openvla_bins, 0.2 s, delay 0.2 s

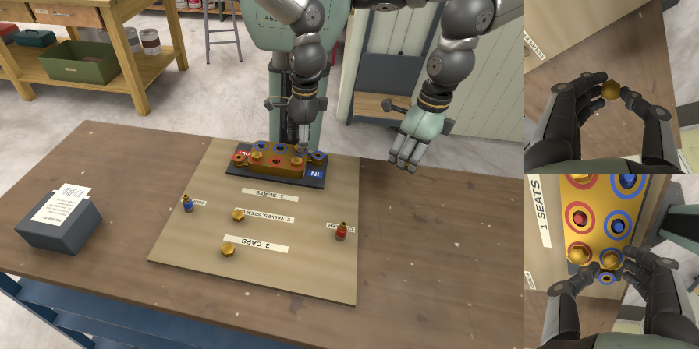R 102 -88 829, 2 70 72, -2 -72 70, 34, tips 0 -27 145, 23 24 147, 0 25 147, -23 24 147. L 341 -33 724, -2 73 68, 68 -49 55, 23, tips 0 20 145, 23 -15 145, 0 -21 147, -23 -16 145. Base. Camera 618, -2 -70 -71

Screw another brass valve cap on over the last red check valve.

128 128 128 126 67 66 68 128 128 128 128 128 128 128 128 128 128 128 128 128 128 128 128 128 128 15 128 128 128 128 128 128 128 128 128 128 128 128 128 128 128
